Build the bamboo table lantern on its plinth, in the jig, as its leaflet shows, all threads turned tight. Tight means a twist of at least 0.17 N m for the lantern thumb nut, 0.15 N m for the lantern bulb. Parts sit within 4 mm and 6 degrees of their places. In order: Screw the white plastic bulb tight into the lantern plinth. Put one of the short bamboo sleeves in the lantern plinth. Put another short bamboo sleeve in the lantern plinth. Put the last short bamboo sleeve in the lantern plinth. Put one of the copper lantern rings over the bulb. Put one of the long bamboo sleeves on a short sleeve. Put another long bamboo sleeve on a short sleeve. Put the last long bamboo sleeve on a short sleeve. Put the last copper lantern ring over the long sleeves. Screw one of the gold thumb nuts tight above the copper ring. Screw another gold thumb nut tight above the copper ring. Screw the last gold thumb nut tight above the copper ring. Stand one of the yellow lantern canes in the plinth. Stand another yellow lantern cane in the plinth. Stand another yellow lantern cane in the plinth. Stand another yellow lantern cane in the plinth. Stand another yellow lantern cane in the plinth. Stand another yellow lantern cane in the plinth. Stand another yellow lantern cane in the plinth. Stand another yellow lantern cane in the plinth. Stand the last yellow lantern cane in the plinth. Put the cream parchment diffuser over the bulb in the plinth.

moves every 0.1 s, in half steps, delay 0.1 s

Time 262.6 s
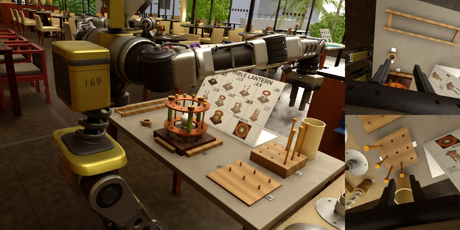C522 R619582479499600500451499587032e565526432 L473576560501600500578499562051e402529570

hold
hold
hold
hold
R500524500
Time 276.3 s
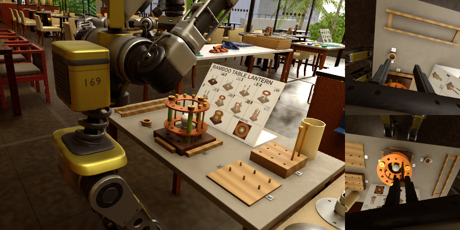C522 R502542502502600501414501552012e537482439 L473576560501600500578499562051e402529570

R504524504
R503542506
R503546506
R502540504
R500536502
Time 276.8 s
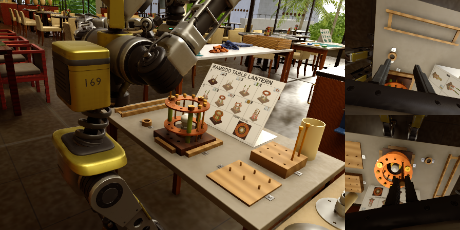C522 R503551503502600501414501552012e538484442 L473576560501600500578499562051e402529570

R500538500
R500550500
R500566500
R500572500
R500574500
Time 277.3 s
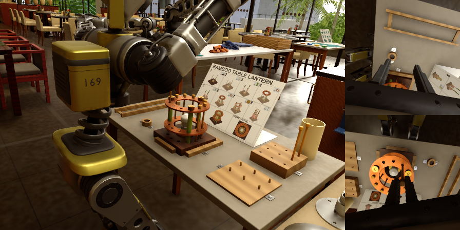C522 R503566504502600501414501552012e539488446 L473576560501600500578499562051e402529570

R500574500
R500574500
R500572500
R500568500
R500554500e494512521
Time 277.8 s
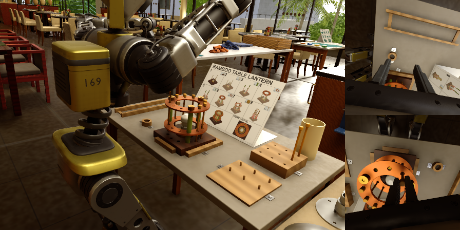C522 R503585504502600501414501552012e540495453 L473576560501600500578499562051e402529570

R500536500e492506515
R502516500502500498500e497504508
Re500502502
R500500500
hold
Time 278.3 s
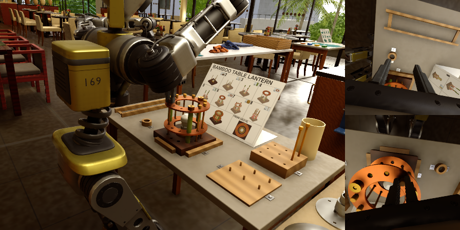C522 R503590504502600502414501552012e539496455 L473576560501600500578499562051e402529570

R500500500500500500512
hold
hold
hold
R500496500
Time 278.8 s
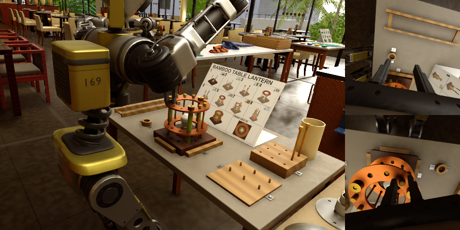C522 R503590504502600502414501552024e539496455 L473576560501600500578499562051e402529569

R502476500
R508456497
R533450487
R563456476498498500500
R584466471
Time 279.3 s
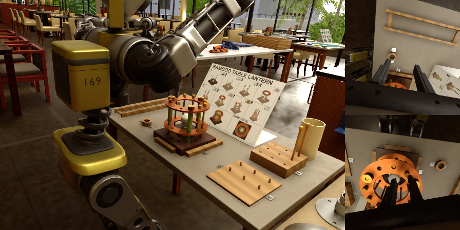C522 R508582502502600502414501552024e541493450 L473576560501600500578499562051e402529569

R594476466500496502500
R600482464500494502500
R602486462498494500503
R600488462498496498500
R600490464500496500500e523514434
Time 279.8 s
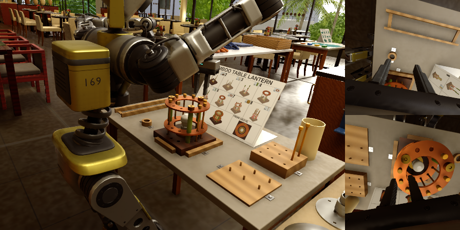C522 R536575491501600501412501548027e555496426 L473576560501600500578499562051e402529569

R602492464500496500500
R602492464498494500500
R600496462498494500500
R600498462500496500503
R602498464500496498500
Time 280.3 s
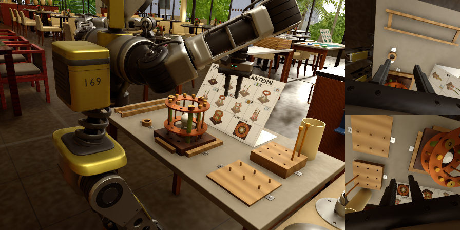C522 R563574482500600501410500543030e561502411 L473576560501600500578499562051e402529569

R602500464498496498500
R600502464498494500500
R602502464500494500500
R602504462500496500500e513534489
R600506462498496500503
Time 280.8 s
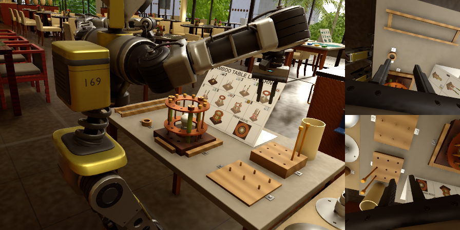C522 R588574473500600501408500540030e563508406 L473576560501600500578499562051e402529569

R600510464500496500500
R598514466500494498500
R590522469
R575528476
R546534487
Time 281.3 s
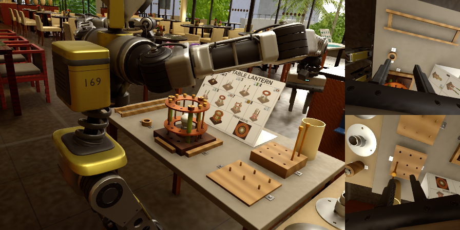C522 R614578463500600500407500536033e566516408 L473576560501600500578499562051e402529569

R519536496
R504524500
hold
hold
hold
R500522500
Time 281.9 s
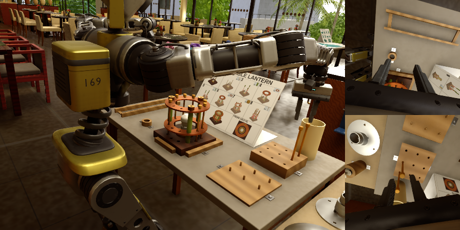C522 R618584462501600500407500536033e567521411 L473576560501600500578499562051e402529570

R500544500
R500546500
R502532500
R500516500500498500500
R500506500
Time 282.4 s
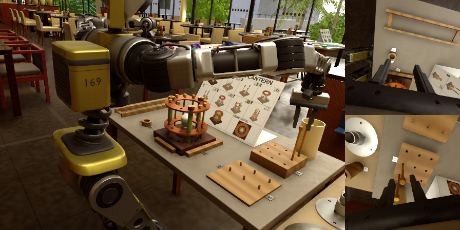C522 R618592462501600500407501536033e568524411 L473576560501600500578499562051e402529570

hold
R500500500500500500467
hold
hold
hold
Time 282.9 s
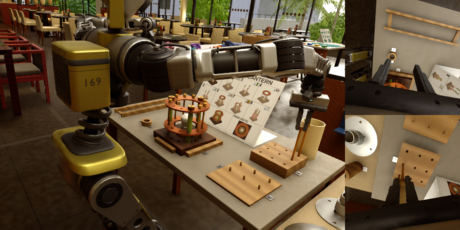C522 R618593462500600500406500535013e568525411 L473576560501600500578499562051e402529570

R500496500
R500474502
R500450502
R498436502e494466501
R492436503
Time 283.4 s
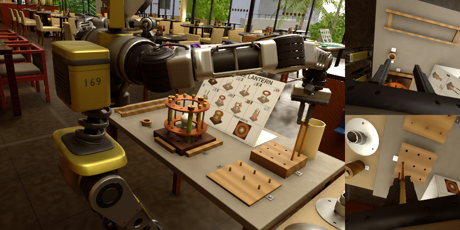C522 R618584462501600500406501535013e567520411 L473576560501600500578499562051e402529570

R467436511
R440438518
R419440522
R411444525
R407450526
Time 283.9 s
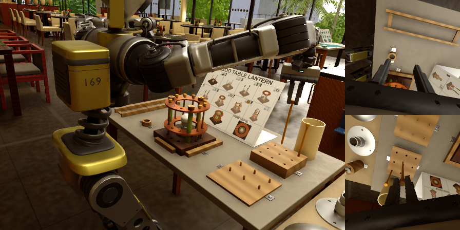C522 R604570466501600500406501535013e565512406 L473576560501600500578499562051e402529570

R405454526
R403456526
R403456528e482464498
R403458528500500500500e481462504
R401460528e481464510
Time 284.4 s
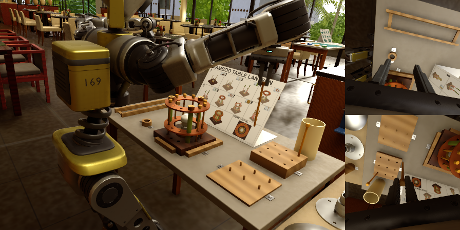C522 R576556474502600500407501535013e560501403 L473576560501600500578499562051e402529570

R401462528e482466514
R401464528502500500500e480466520
R401464528
R401466528
R400466530
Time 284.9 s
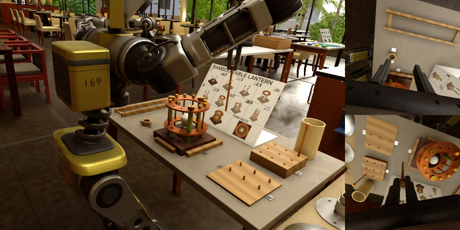C522 R549546481502600501407502536013e554492409 L473576560501600500578499562051e402529570

R400468530
R399470528500500500500
R399474528e459458542
R398476530
R398480530
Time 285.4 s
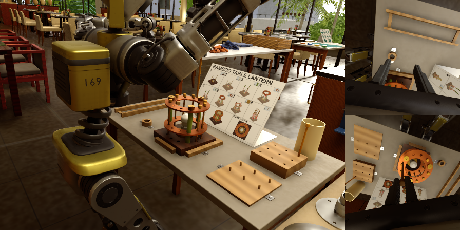C522 R522538489503600501407502536013e544482421 L473576560501600500578499562051e402529570

R409492525
R425504520
R457518512
R483528504
R500522500
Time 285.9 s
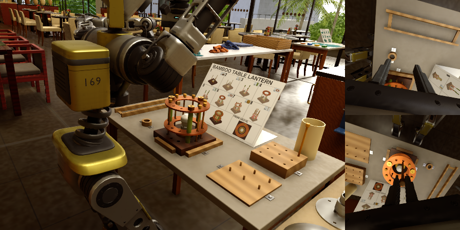C522 R506541493502600501407502536013e538478429 L473576560501600500578499562051e402529570

hold
R500500500
hold
R500504500
R502524504502500498500
R501544508
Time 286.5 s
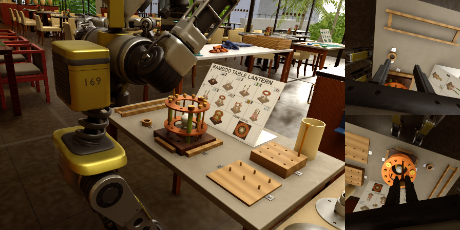C522 R506544494503600502407502536013e538479430 L473576560501600500578499562051e402529570

R501546508
R502538504e499504510
R502536502
R500538500
R500550500
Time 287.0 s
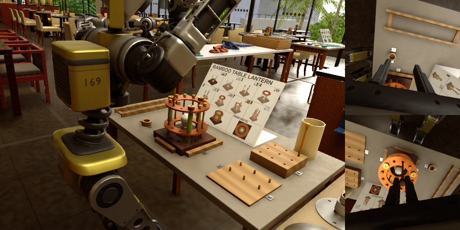C522 R506555495503600502407502536013e539481433 L473576560501600500578499562051e402529569

R500564500
R500572500
R500574500
R500574500
R500574500
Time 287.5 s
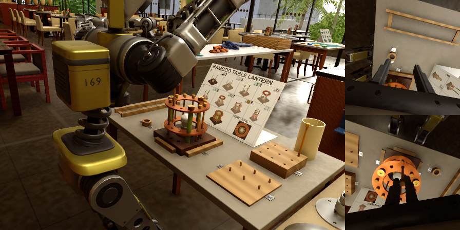C522 R506572495503600502407502536013e540485439 L473576560501600500578499562051e402529569

R500572500
R500568500e494518534
R500552500e493512527
R500536500
R500518498
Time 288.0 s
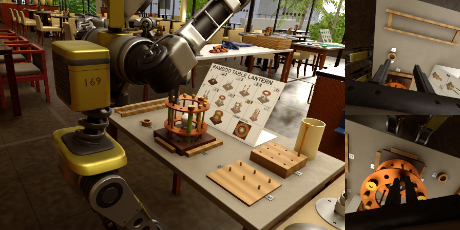C522 R506589495503600502407502536013e540490448 L473576560501600500578499562051e402529570

hold
hold
hold
R500500500500500500512
hold
hold
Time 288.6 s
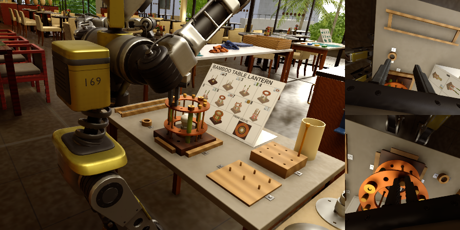C522 R506590495503600502407502536018e540491449 L473576560501600500578499562051e402529569

hold
R502496500
R504476500
R510454499500498500500
R537448492498494500500
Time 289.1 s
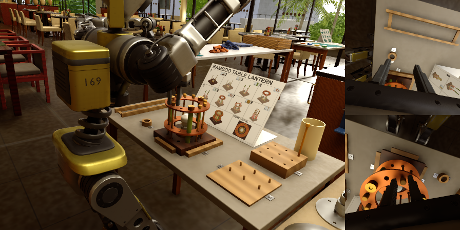C522 R507587495503600502407502535025e541489446 L473576560501600500578499562051e402529570

R570456485498486502500
R592468482496476502500
R601476478496466502500
R603482479494462501500
R605486477494462499500
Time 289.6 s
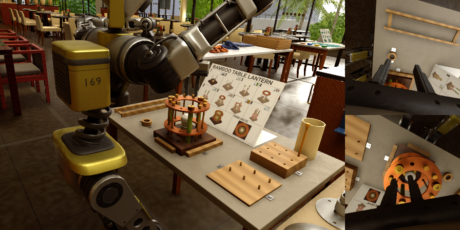C522 R528577490501600500401501515025e553494428 L473576560501600500578499562051e402529569

R605488477494462499500
R603490477494462499503e520522458
R605492479494462499500
R605494479494460497504
R605496479494460497500
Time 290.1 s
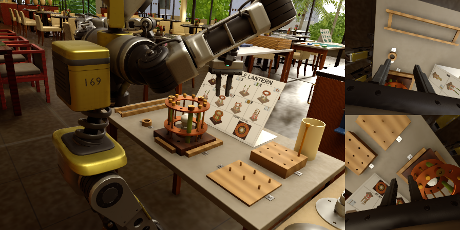C522 R556574484502600495402501481025e560501417 L473576560501600500578499562051e402529569

R607496479494462497506
R607498479494462497500
R605498479494460497500
R605500479494460497500e506516501
R607502479496462496500
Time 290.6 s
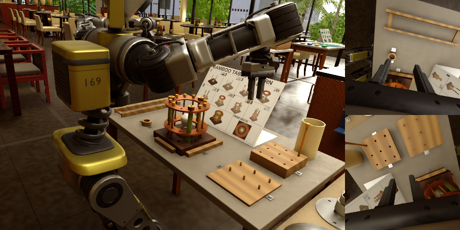C522 R584573478506599491415500447031e563508414 L473576560501600500578499562051e402529569

R607504479496462496500
R607506479496462496500
R607510481496462496500
R607512481497462494500
R598520482497470494500
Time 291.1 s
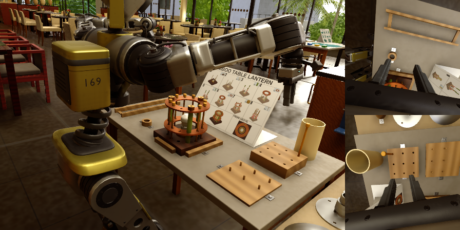C522 R613575472511599491438500421031e565515419 L473576560501600500578499562051e402529569

R584528485498482496500
R551536493500490498500
R522538500500496498500
R506524503
hold
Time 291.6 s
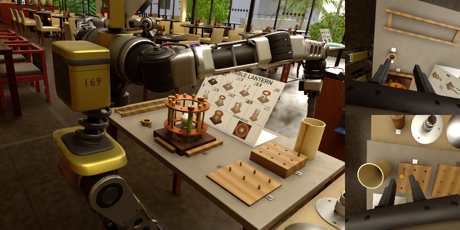C522 R628583469514599491448500414031e566524426 L473576560501600500578499562051e402529569

hold
hold
R500522500
R502544500
R502548500
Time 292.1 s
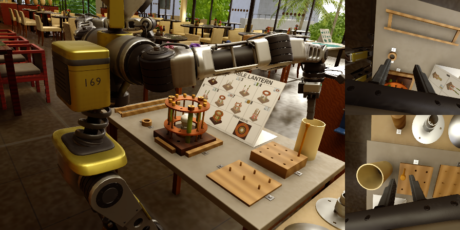C522 R628587469515599491448500414031e567526426 L473576560501600500578499562051e402529570

R500534500
R498518500
hold
hold
R500498500500500500470
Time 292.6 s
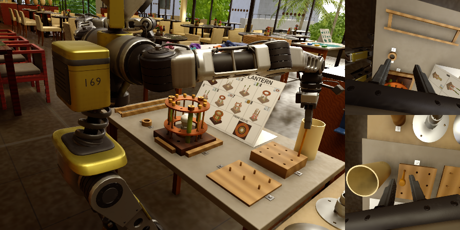C522 R628593469515599492448500414031e567528426 L473576560501600500578499562051e402529570

hold
hold
hold
R502496500
R502476500
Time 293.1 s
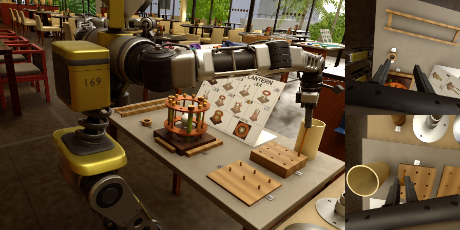C522 R628592469515599491448500414012e567528426 L473576560501600500578499562051e402529570

R500452502
R498438502
R492434503
R467436507e492450479
R439436510
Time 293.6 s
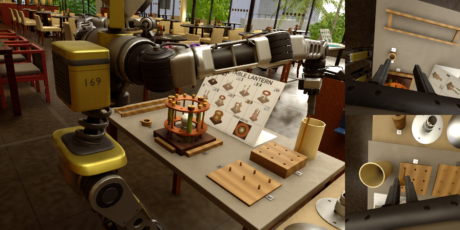C522 R625577470515598492449501414012e566519424 L473576560501600500578499562051e402529570

R418440512500500500500
R410446515
R406452516
R404452516
R402454516500500500500
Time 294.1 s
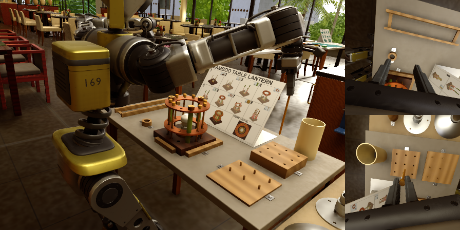C522 R604564474516598492449501414012e563508415 L473576560501600500578499562051e402529570

R402458516
R400460516
R400460518e480464498
R400460518e477462504
R400462518e477464508
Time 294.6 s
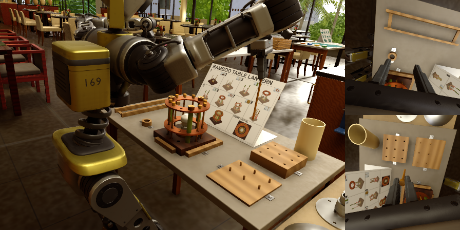C522 R575551478517598492449502414012e557496411 L473576560501600500578499562051e402529570

R398464517
R398466517500500500500
R400468518
R400468518
R398470517e465462527
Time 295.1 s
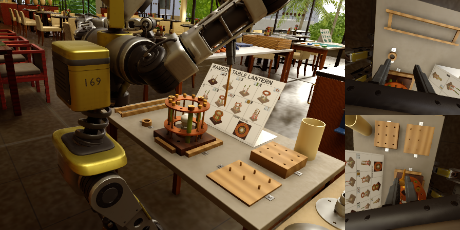C522 R548542483517598492449502414012e551488416 L473576560501600500578499562051e402529570

R396472517502500500500
R396476517
R400480518
R410492515
R426504512e465480530
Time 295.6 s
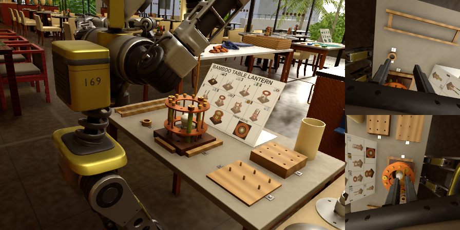C522 R521537487517598493449503414012e540479425 L473576560501600500578499562051e402529570

R457520508
R484528502
R498522500
hold
hold
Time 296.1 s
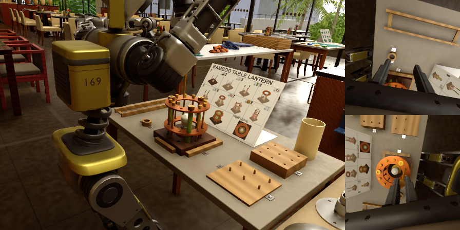C522 R515541488517598493449503414012e538478428 L473576560501600500578499562051e402529570

hold
R496522502
R492546503
R494550503
R496540502
R498534500
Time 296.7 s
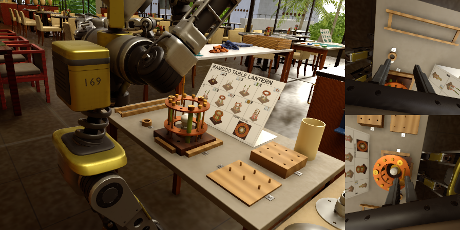C522 R514548489517598493449503414012e539480431 L473576560501600500578499562051e402529569

R500538500
R500552500e502508518
R500564500e501512524
R500572500e503516526
R500574500
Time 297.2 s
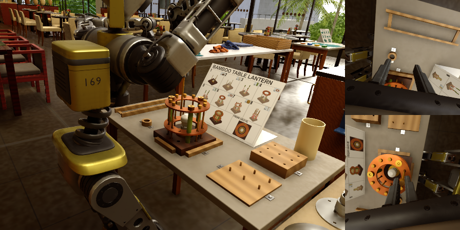C522 R514561489517598493449503414012e540482435 L473576560501600500578499562051e402529569

R500574500
R500574500
R500572500
R500568500
R500552500
